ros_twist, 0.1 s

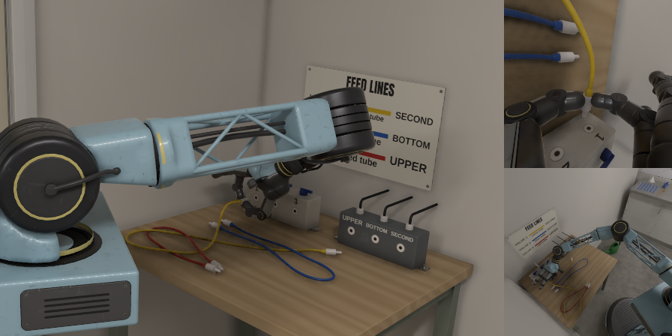R 601 662 56, -38 62 -69, -33 61 72, 6, tips 0 -16 157, 30 95 176, 0 14 159, -30 95 176. Base. Camera 12 -928 629, 35 90 -27, 94 -34 6

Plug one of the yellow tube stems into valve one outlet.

twist: {linear: {x: 0.035, y: 0.088, z: -0.034}, angular: {x: 0.09, y: -0.17, z: 0.01}}
gripper: {position: 0.000}
thumb: {thumb_x: 0.000, thumb_y: 0.000, thumb_z: 0.000}
index: {index_x: 0.000, index_y: 0.000, index_z: 0.000}
middle: {middle_x: 0.000, middle_y: 0.000, middle_z: 0.000}
ring: {ring_x: 0.000, ring_y: 0.000, ring_z: 0.000}
cmd_vel: {linear: {x: 0.000, y: 0.000}, angular: {z: 0.00}}
